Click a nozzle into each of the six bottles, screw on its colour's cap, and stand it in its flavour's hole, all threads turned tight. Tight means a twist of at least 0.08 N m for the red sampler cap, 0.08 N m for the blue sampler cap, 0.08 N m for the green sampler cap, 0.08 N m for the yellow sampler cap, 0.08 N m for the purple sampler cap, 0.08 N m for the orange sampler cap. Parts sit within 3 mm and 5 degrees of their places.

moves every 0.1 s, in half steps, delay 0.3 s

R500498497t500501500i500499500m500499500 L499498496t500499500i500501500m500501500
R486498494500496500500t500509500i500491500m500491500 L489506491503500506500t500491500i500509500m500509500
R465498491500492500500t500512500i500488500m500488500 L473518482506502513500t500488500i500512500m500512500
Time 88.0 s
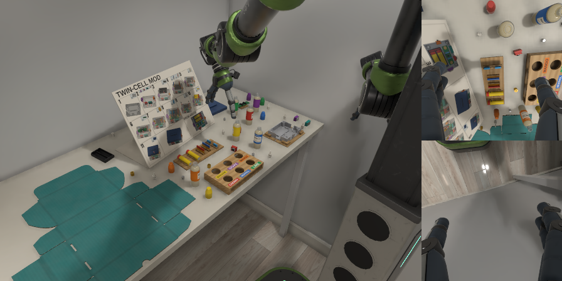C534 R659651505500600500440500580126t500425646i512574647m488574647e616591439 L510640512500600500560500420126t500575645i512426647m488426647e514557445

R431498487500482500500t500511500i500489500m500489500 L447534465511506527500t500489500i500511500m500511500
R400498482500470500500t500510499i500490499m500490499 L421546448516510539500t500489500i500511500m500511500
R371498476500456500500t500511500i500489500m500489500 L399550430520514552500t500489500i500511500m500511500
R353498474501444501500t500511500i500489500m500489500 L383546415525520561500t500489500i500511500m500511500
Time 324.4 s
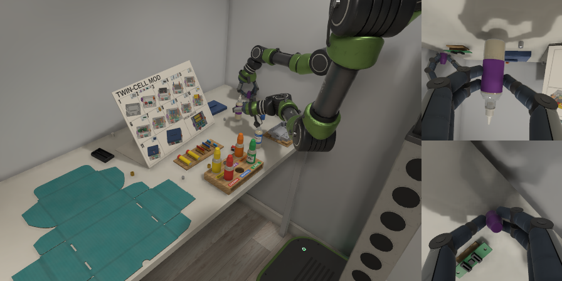C534 R550673613516597520598482508013t500485643i512515645m488516646e612599536 L534663554460543581410500456025t500522646i512480646m488480646e573618433

hold
hold
hold
hold
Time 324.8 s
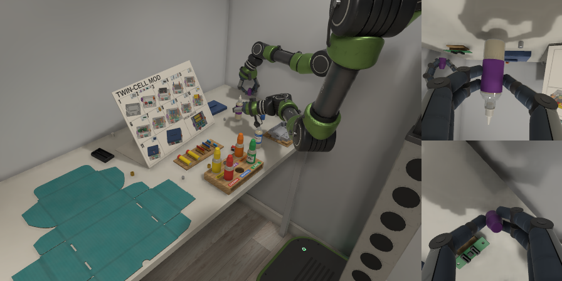C534 R551670612516597520598482509013t500485643i512515645m488516646e612600535 L534663554460543581410500456025t500522645i512480646m488480646e573618433

R500494497 L500494497
R500486497e496482504 L500484497e498484504
R500470497e496466504 L500470497e498468504
R500452497e496448504 L500452497e498452504
R500436497e497440503 L500436497e500444503
R502428496e497438503 L500428497e499440501
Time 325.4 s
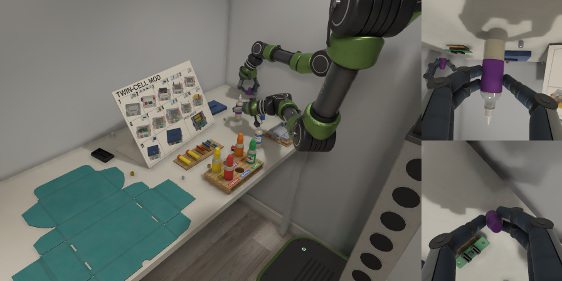C534 R550669612516597520598482509013t500485643i512515645m488516646e612600535 L534662554460543581410500456025t500522645i512480647m488480646e573618433

R502426496e497436503 L500428497e499440501
R502432496e497436503 L500432497e500438503
R500434497e496434504 L500434497e500438503
R500438497e496434504 L500438497e500438503
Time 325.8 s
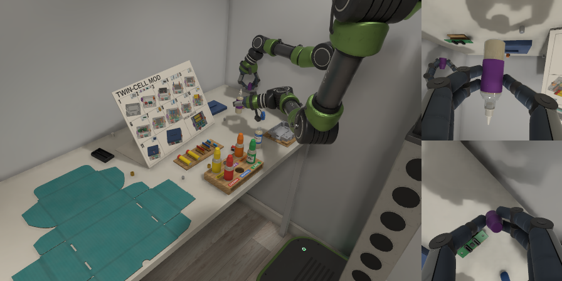C534 R550661613516597520598482509013t500485643i512515645m488516646e612592535 L534654554460543581410500456025t500522645i512480647m488480646e573610433

R500436497e496434504 L500438497e500438503
R500436497e496434504 L500438497e500438503
R500434497e496436504 L500436497e500438503
R500438497e496436504 L502438496e500438503
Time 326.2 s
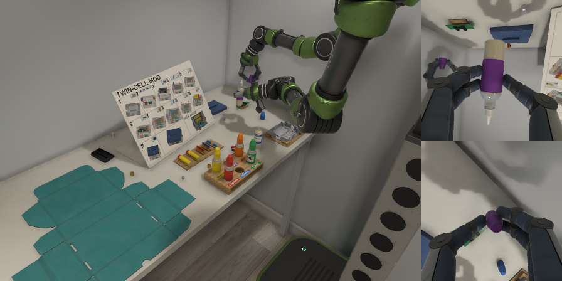C534 R550651612516597520598482509013t500485643i512515645m488516646e612583535 L533644554460544581410500456025t500522645i512480647m488480646e573601432

R501446499e496434504 L502448496e500438506
R501462499m500489496e494444505 L502462496e498448507
hold
R502490496
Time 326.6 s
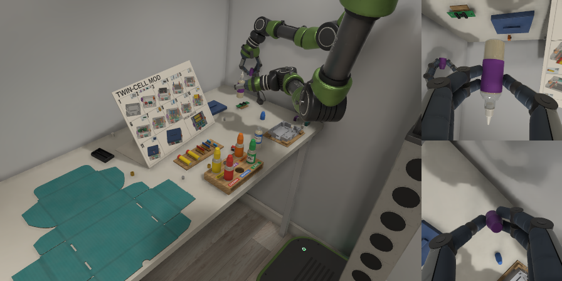C534 R550641612516597520598482509013t500485643i512515645m488516646e612573535 L533635554460543581410500456025t500522645i512480647m488480646e573591432

Rt500512496
Ri500490497m500488496
Rt500513495
Rm500488495 L500498497
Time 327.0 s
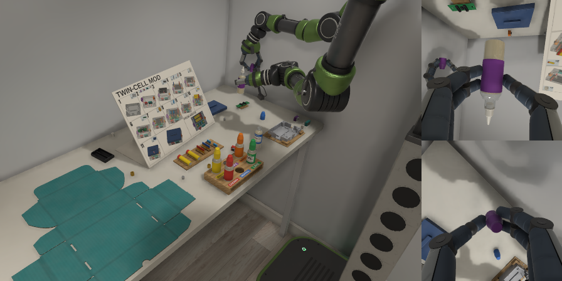C534 R550637613516597520598482509013t500485643i512515645m488515646e612567536 L534630554460544581410500456025t500522645i512480647m488480646e573585433

Rt500514494i500489496m500487495
R496496487504494499500 L493498490
R486492470513482496500 L480500472500500503500
R474488445523462493500t500515494 L460504447
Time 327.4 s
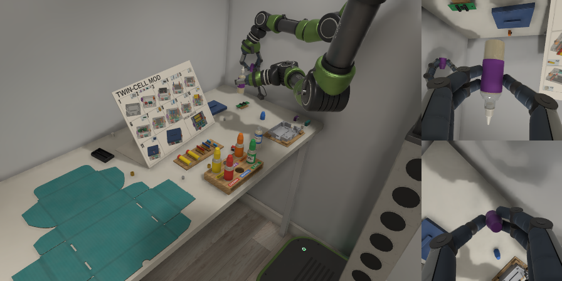C534 R550637613516597520598482509013t500485644i512515646m488515646e612567535 L534630554460543581410500456025t500522645i512480647m488480646e573585433

R466482420536442489500 L439508420500500508500
R460478404547424487500t500515493i500488495m500486494 L419508398499498511500
R457478396555410486500t500516493 L406510381501498516500
R458480397559402485500i500487495m500485494 L397512372499498517500
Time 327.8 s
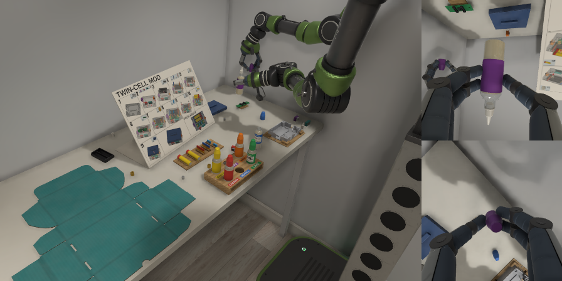C534 R549636610515595526597480515013t500485644i512515646m488515646e613569532 L531631552460543581410499456025t500522645i512480647m488480646e573586430

R461482403560398483500 L396514367499500520500
R464482409562398482500 L395516366499500520500
R466484415562396482500 L395516366499500520500
R467484419562396482500 L399516370499498520500
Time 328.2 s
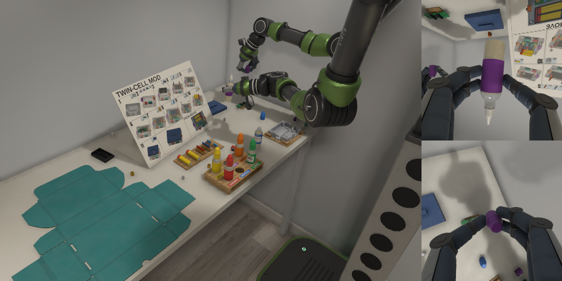C534 R542633596504584555581465547012t500485644i512514645m488515646e619579516 L518632535457541580411493456025t500522645i512480647m488480646e572588416

R470486422562396482500 L407514379499498517500
R471486426562396482500 L419512395499498514500
R473486428562394482500 L436510417
R474486432562394482500 L456508440
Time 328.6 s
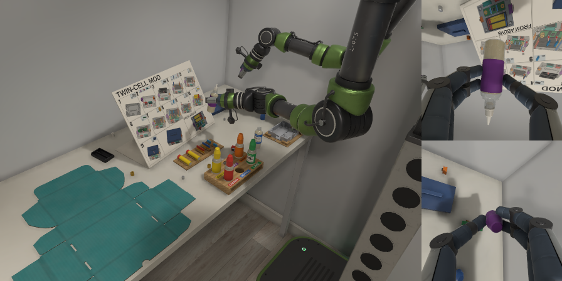C534 R536630583475563574544440567012t500485644i512514645m488515646e628584504 L501635515453537580412484456025t500522645i512480647m488480646e576588404

R474486435563394481500 L475504466500498503500
R473486438563396481500
R475486442563396481500
R476486446563396481500 L500498497
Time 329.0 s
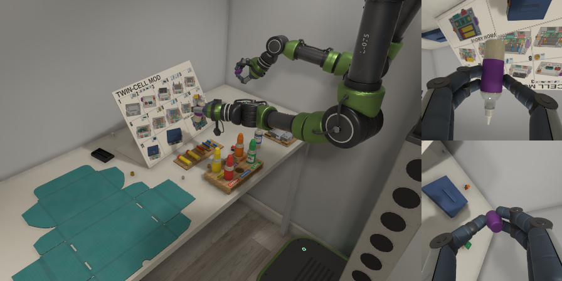C534 R530628572440543567502417555012t500485644i512514645m488515646e636587497 L490637501451534580413479456025t500522645i512480647m488480646e580588400

R478488452565396479500
R478488455565396479500
R477486451565396479500
R473484446565398479500
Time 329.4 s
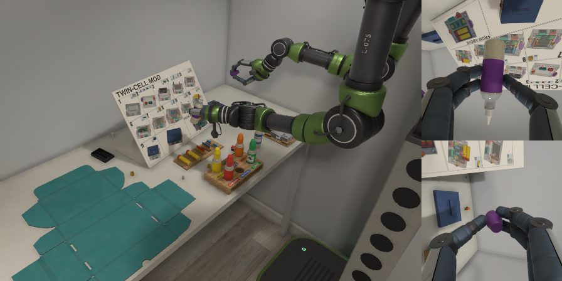C534 R525626563414533539471406517012t500485644i512514645m488515646e640587495 L488637499450534580413478455025t500522645i512480647m488480646e580588400

R469482442566398478500
R466482439566398478500
R465480437568398477500
R465480435569400478500
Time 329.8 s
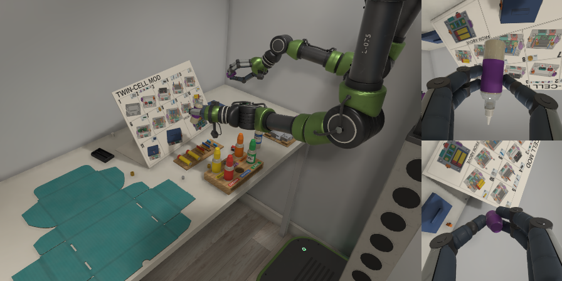C534 R521624555407536500466412467012t500485644i512514645m488515646e637587498 L488637499450534580413478455025t500522645i512480647m488480646e580588400

R464478433569400478500
R462478432571402477500
R460478429571402477500
R459476424572402478500
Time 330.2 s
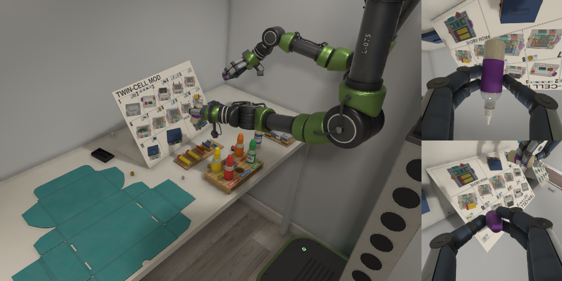C534 R516621545421553469486435425012t500485644i512514645m488515646e630585501 L488637499450534580413478455025t500522645i512480647m488480646e580588400

R459476421573402477500
R456476418573404477500
R455476414573404477500
R451474407575406478500
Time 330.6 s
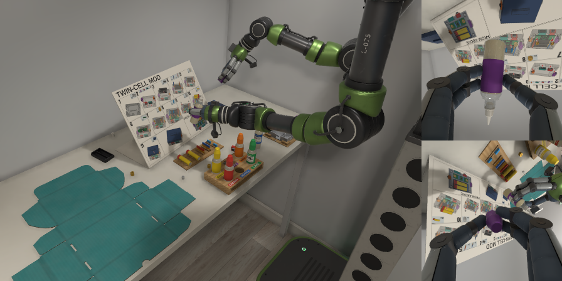C534 R510619534449575458525466409012t500485644i512514645m488515646e620582503 L488637499450534580413478455025t500522645i512480647m488480646e580588400

R450474400578406478500
R450474394576410480500
R449478393572418481500
R453486403559434485500
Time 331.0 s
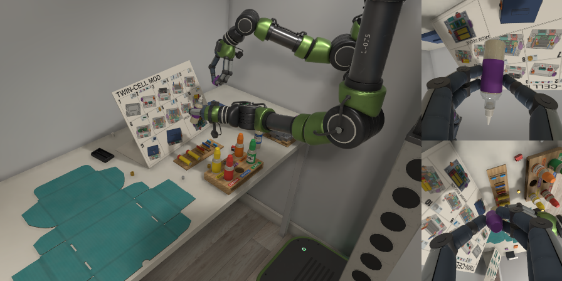C534 R504616521478594473566494425012t500485644i512514645m488515646e609579500 L488637499450534580413478455025t500522645i512480647m488480646e580588400

R460502423542454489500
R473510449526472493500
R484510474
Lt500485495i500515495
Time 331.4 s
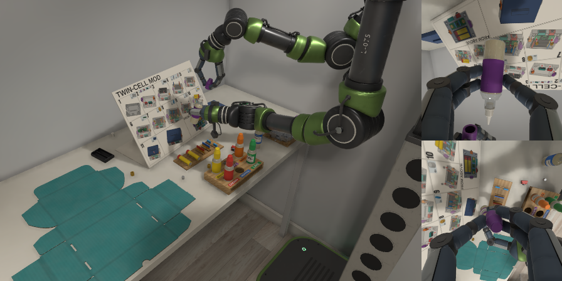C534 R496613506494600505592507462012t500485644i512514645m488515646e600574491 L488637499450534580413478455025t500522645i512480647m488480646e580588400

hold
hold
hold
hold
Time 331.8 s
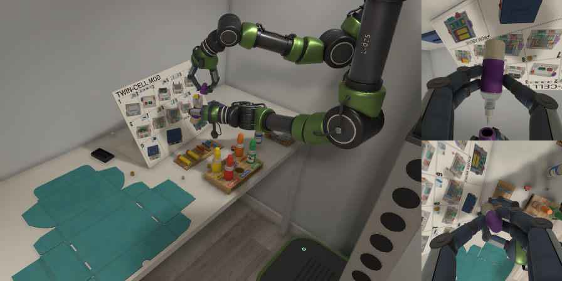C534 R492615500496599516596507475012t500485644i512514645m488515646e597572488 L488637499450534580413478455025t500522645i512480647m488480646e580588400

hold
R504498502
R506498503 L504496502
hold
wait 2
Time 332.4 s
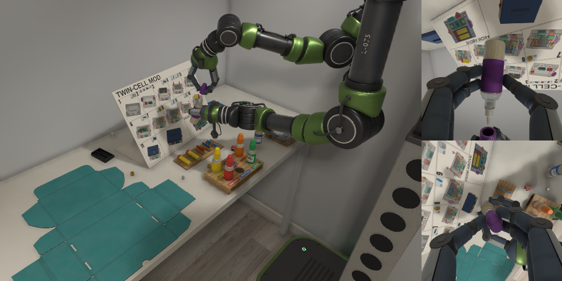C534 R492615500496599516596508475012t500485644i512514645m488515646e597572488 L488637499450534580413478455025t500522645i512480647m488480646e580588400

hold
R501512501496498504500
R497526503491496508500
R496538504
R493542504
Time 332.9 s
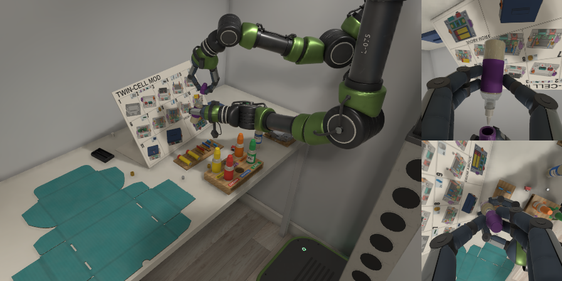C534 R492615500496599515596508475012t500485644i512514645m488515646e597572488 L488637499450534580413478455025t500522645i512480647m488480646e580588400

R494536503
R496530498499500501500
R499520499
R499514499499504501500
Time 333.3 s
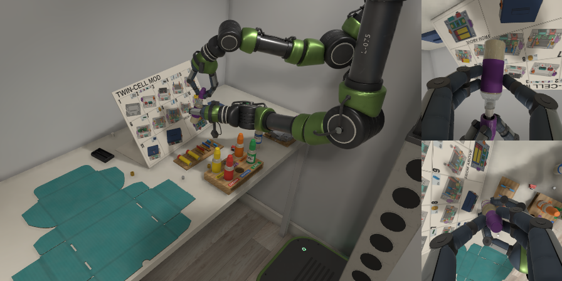C534 R491620501493599512597510476012t500485644i512514645m488515646e598573489 L488637499450534580413478455025t500522645i512480647m488480646e580588400

R501508501494520503500 L506498500500498500500
R501502501489542502500 L506498500501494501500
R503500503482572500500 L504498502503490500500
R504500504474598502500 L504498502503486500500
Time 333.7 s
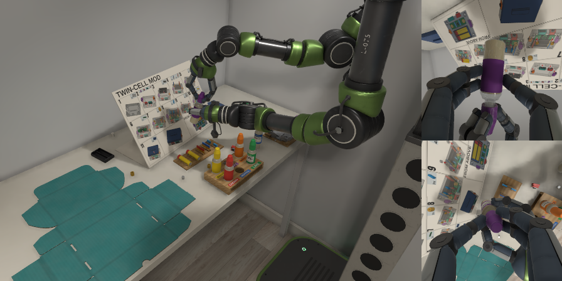C534 R490624500493599511596510475012t500485644i512514645m488515646e598573489 L488637499450534580413478455025t500522645i512480647m488480646e580588400

R504500504469622501500 L504498502506484500500
R505500506466638501500 L504498502506480500500
R505500506463646501500 L504498502506480500500
R507500505463650501500 L506496503506478500500
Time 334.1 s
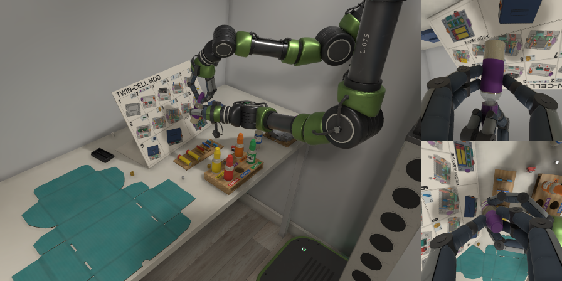C534 R490624501495600503581506441012t500485644i512514645m488515646e595571489 L488637499446533577416479451025t500522645i512480647m488480646e579588400

R507500505463650501500 L506496503506478500500
R508500503462650499500 L506496503506478500500
R508500500462650499500 L506498503506480500500
R508500500462650499500 L506498503506480500500
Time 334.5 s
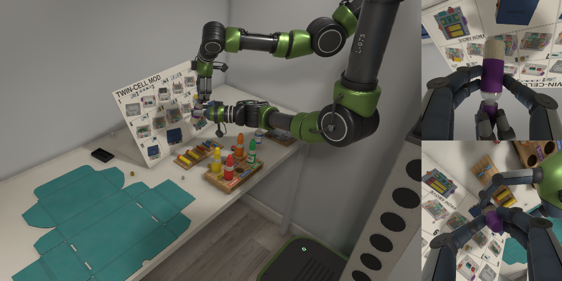C534 R491624501491599488518490402012t500485644i512514645m488515646e586564489 L488637499438531572422480441025t500522645i512480647m488480646e578588402

R509500498462650499500 L506498503506480500500
R509500498460650501500 L506498503504478499500
R507500496460650501500 L506496503504478499500
R507500496459650499500 L506498503506478500500
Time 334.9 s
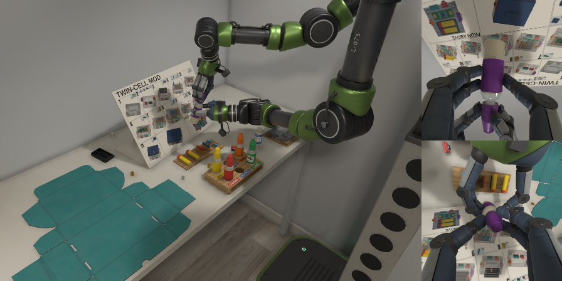C534 R491625501477595480444471422012t500485644i512514645m488515646e580558492 L488637500430529566429482432025t500522645i512480647m488480646e576588404

R506500495459650499500 L507498502504480502500
R506500495459650499500 L506498503504480502500
R505500493459650499500 L504498502504478502500
R503500494459650499500 L504498502506478500500
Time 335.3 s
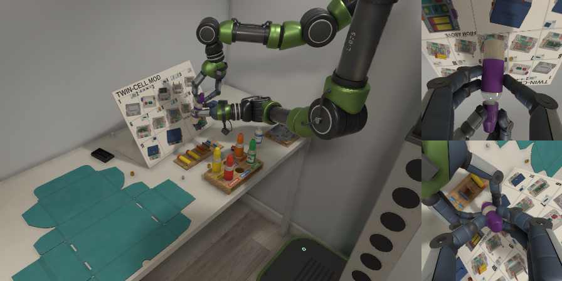C534 R491625500462591485408460492012t500485644i512514645m488515646e582559496 L489637500423527558437485424025t500522645i512480647m488480646e574588408

R502500493459650502500 L504498502506478500500
R500500494459652502500 L504498502506480500500
R500498494459652502500 L504498502506480500500
R499498496459652502500 L504498502506478500500
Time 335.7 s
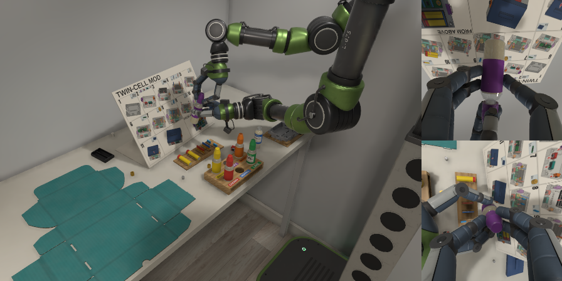C534 R491625500456590500433467567012t500485644i512514645m488515646e588565498 L489637500417526550446486417025t500522645i512480646m488480646e572588413

R497498497459650502500 L504498502504478499500
R497498497460650504500 L504498502504478499500
R497498500460650504500 L504498502506478500500
R497498500460650504500 L503498500506478500500
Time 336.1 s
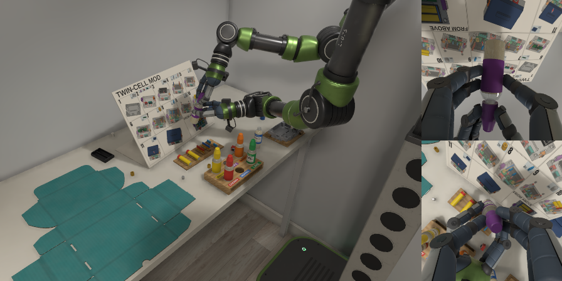C534 R490625500462591516504484599012t500485644i512514645m488515646e597572496 L489637500412524541455489411025t500522645i512480647m488480646e570588418

R497498500463640504500 L503496500506480500500
R497498500467626505500 L503496500504482499500
R497498500474602504500 L503496500503486500500
R499498499481578503500 L503498500503490500500
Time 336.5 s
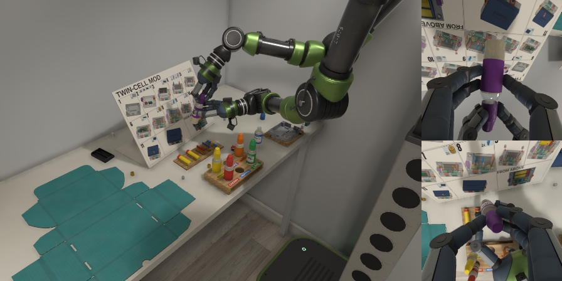C534 R490625500478595521574502568012t500485644i512514645m488515646e602575493 L489637500408523532466491406025t500522645i512480647m488480646e569587425

R500498500489548502500
L503498500
hold
R501498499499504501500
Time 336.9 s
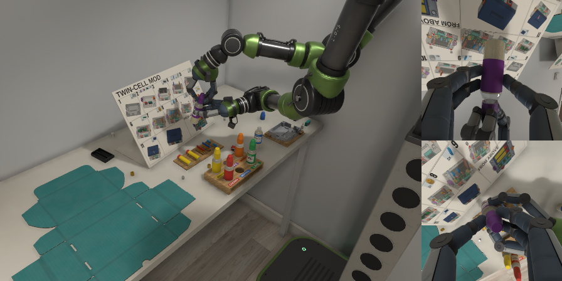C534 R490625500486598518598510519012t500485644i512514645m488515646e601575491 L489637500406523525473493404025t500522645i512480647m488480646e568586429

hold
hold
hold
R503500500501498499500t500512495i500491497m500488495
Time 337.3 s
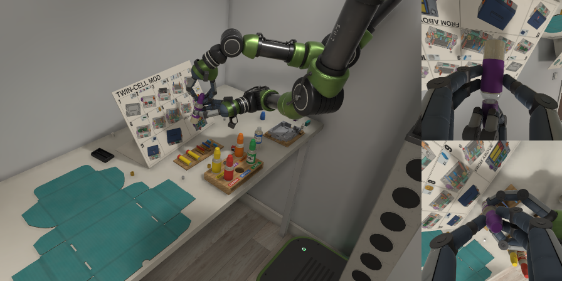C534 R490625500487598517599511512012t500485644i512514645m488515646e601575490 L489637500406523525473494404025t500522645i512480647m488480646e567585430

R504498499501494501500t500504499i500497499m500496499
R506498497500476503500t500499500i500501500m500501500
R509498498498456507500t500498500i500502500m500502500 L503496500500504500500
R510498499500424508500t500497500i500503500m500503500 L503496500497508500500
R510498499502398509500t500496500i500503500m500504500 L503496497497510500500
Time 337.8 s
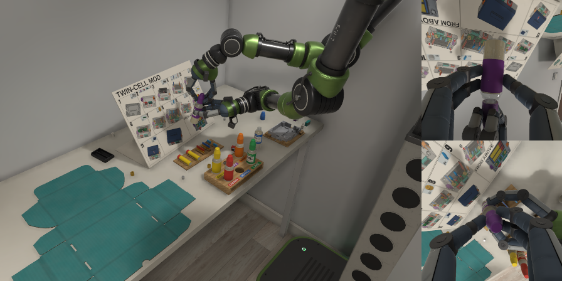C534 R490625500487598517598511514014t500485644i512515646m488516646e601575490 L489637500406523525473494404025t500522645i512480647m488480646e567585430

R510496499507374505500t500494500i500506500m500505500 L503498497496512501500
R507494499510358502500t500493501 L502498496496514501500
R503494497518350500500m500503500 L500498497496516501500
R501494499524346500500t500498501i500502501m500502501 L500498497497516500500
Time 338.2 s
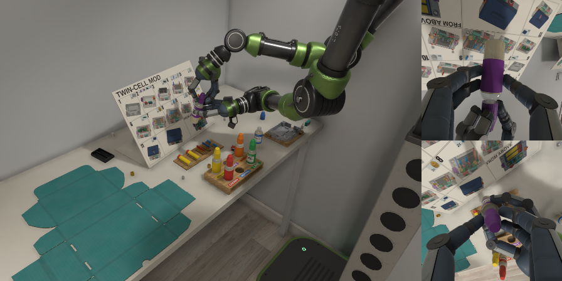C534 R491625500479597510586513550022t500480644i512519646m488519646e604576493 L489637500407523528470493405025t500522645i512480647m488480646e568586428

R503494497531346499500 L500498497497516500500
R504494499534348499500 L502498496496516501500
R504494499536348498500 L503498494496516501500
R504496499537348496500 L503498497496516501500
